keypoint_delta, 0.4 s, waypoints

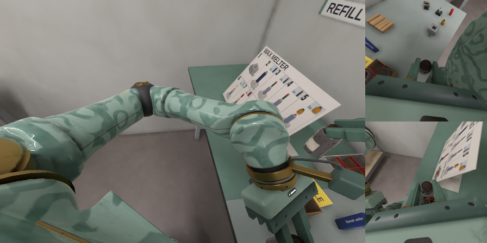R 319 227 195, -40 67 63, 83 -2 56, 30. L 193 320 20, 37 68 -63, -87 0 -50, 30. Base. Camera 1362, 0 73 69, 100 0 0

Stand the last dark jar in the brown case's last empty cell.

R489584520496498488442499462 L500500500527500515474500485 B500500500
